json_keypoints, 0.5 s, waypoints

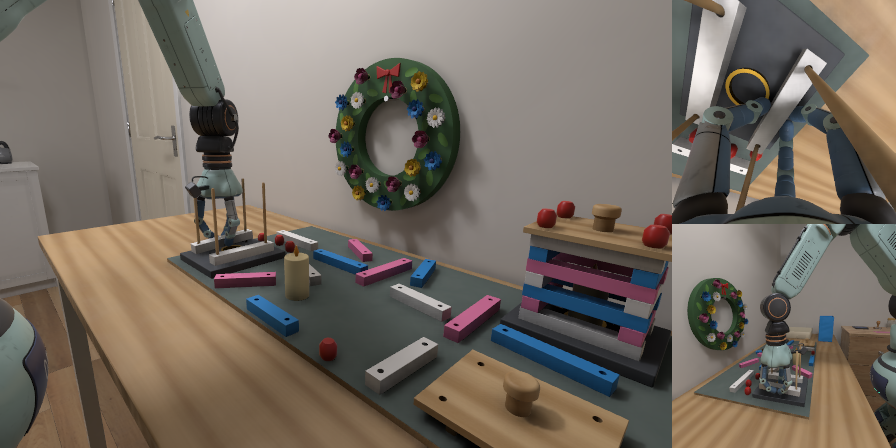R 409 211 47, -2 -3 -100, -3 100 -3, 20, tips 0 -26 147, 9 10 145, -11 10 144. Base. Camera 53 -525 283, 67 70 -25, 73 -69 1
{"arm": {"points": [411.2, 214.2, 166.5, 409.4, 191.1, 47.1, 408.1, 230.8, 46.0], "thumb": [0.0, -26.2, 147.4], "index": [8.9, 9.8, 144.7], "middle": [-10.5, 9.6, 144.2]}, "base": [0.0, 0.0, 0.000]}

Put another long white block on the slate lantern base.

{"arm": {"points": [411.4, 213.9, 164.5, 409.9, 177.4, 45.3, 407.7, 244.6, 43.7], "thumb": [0.0, -32.1, 146.6], "index": [26.2, 15.5, 146.9], "middle": [-26.0, 16.1, 146.1]}, "base": [0.0, -0.2, 0.000]}
